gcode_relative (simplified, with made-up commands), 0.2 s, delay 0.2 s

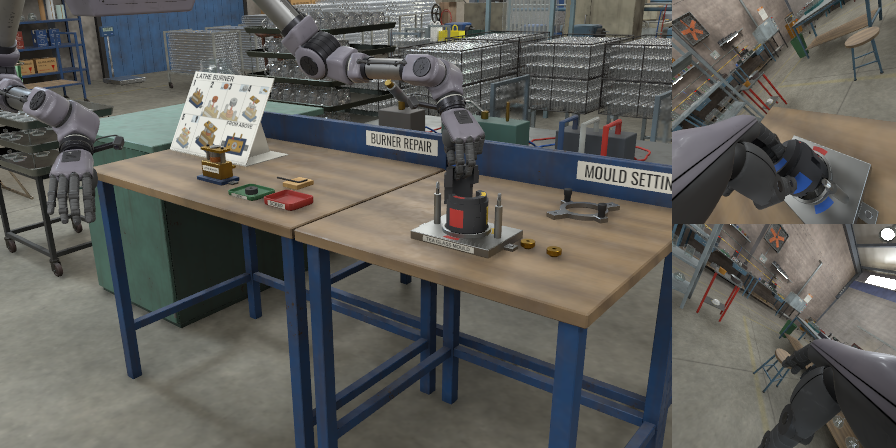R 282 -264 142, 26 -14 -95, 87 -40 30, 96, tips 15 -12 123, 26 105 124, 5 106 125, -16 106 122, -40 102 103. L 575 465 144, 1 0 -100, -94 35 -1, 13, tips 15 -34 124, 22 -62 125, 5 -62 125, -12 -43 55, -28 -40 51. Base. Camera 1571 -643 552, -75 57 -33, 62 79 -4

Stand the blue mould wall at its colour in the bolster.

T2 G91 G1 X0.2 Y-0.2 Z-12.7 A0.0 B0.0 C0.0 S0.5
